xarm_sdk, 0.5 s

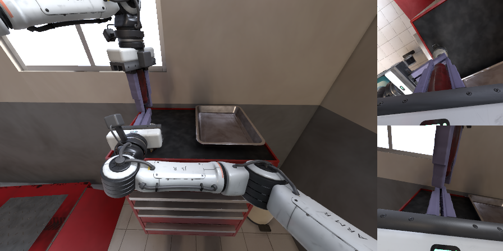R 559 162 177, 99 11 -1, 11 -99 0, 4. L 546 160 212, 0 0 -100, 94 -34 0, 32. Camera 159 2 392, 83 2 -56, 2 -100 0
right.set_servo_cartesian([559.4, 161.8, 177.3, 171.8, -89.6, 14.4])
right.set_gripper_position(27)
left.set_servo_cartesian([546.2, 160.0, 212.4, -179.9, -0.1, 70.2])
left.set_gripper_position(211)

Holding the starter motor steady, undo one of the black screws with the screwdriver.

right.set_servo_cartesian([559.4, 161.8, 177.4, 180.3, -89.6, 5.8])
right.set_gripper_position(548)
left.set_servo_cartesian([546.0, 159.9, 212.5, -179.9, -0.1, 70.2])
left.set_gripper_position(9)
